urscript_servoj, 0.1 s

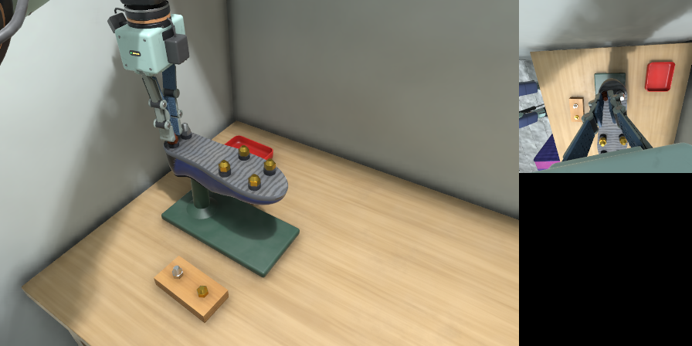R joints -19 54 32 51 -26 82 -74, 578 346 215, -1 -1 -100, 89 46 -1, 12. Torso joints 357. Base. Camera 322 -182 580, 51 57 -64, 74 -67 -1
servoj([-0.3335, 0.9442, 0.5581, 0.8824, -0.4529, 1.4242, -1.2838])
rq_move(233)
set_torso([0.357])
set_base([0.000, 0.000, 0.0000])

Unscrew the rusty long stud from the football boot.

servoj([-0.2990, 0.9503, 0.6359, 0.8996, -0.5135, 1.4225, -1.7266])
rq_move(240)
